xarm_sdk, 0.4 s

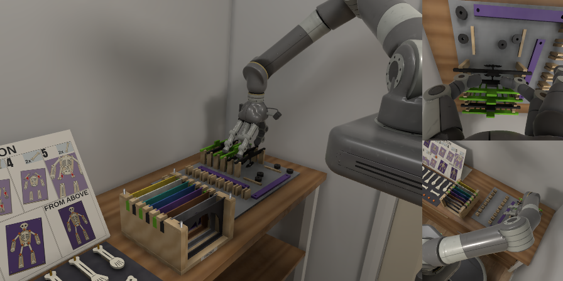R 624 -160 105, 0 0 -100, -16 99 0, 36, tips 0 -34 160, 30 123 158, 0 25 160, -30 123 158. Base. Camera -159 740 559, 70 -62 -35, -65 -76 4
arm.set_servo_cartesian([623.6, -160.4, 105.4, -179.9, -0.1, -170.9])
arm.set_gripper_position(199)
arm.move_thumb(0.0, -34.0, 160.3)
arm.move_index(30.3, 123.1, 158.0)
arm.move_middle(0.0, 24.8, 159.7)
arm.move_ring(-30.3, 123.2, 157.8)
base.move(0.0, 0.0, 0.0)

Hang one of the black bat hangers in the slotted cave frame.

arm.set_servo_cartesian([623.7, -160.5, 102.3, -179.8, 0.1, -171.0])
arm.set_gripper_position(180)
arm.move_thumb(0.0, -29.1, 158.0)
arm.move_index(30.3, 124.6, 156.1)
arm.move_middle(0.0, 26.9, 159.7)
arm.move_ring(-30.3, 124.5, 156.2)
base.move(-0.1, 0.0, 0.0)
